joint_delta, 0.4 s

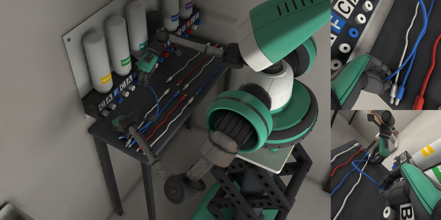R joints 52 15 -33 69 77 -79 -69, 569 -25 135, 13 21 -97, -5 98 21, 6, tips 15 35 125, 24 55 126, 6 57 126, -10 43 56, -22 42 51. L joints 20 31 -21 98 40 -64 -17, 523 188 19, 6 7 -100, -79 61 -1, 7, tips 15 -35 124, 24 -56 125, 6 -59 125, -10 -40 62, -21 -39 56. Torso joints 293. Base. Camera -209 905 1241, 40 -55 -73, -83 -56 -3

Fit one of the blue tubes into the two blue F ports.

R501499500496500500498494t502523491i497489495m499489495r500500500l500500500 L517532504562636461387493t502484495i498509497m500507497r500499495l500500497 B500500500
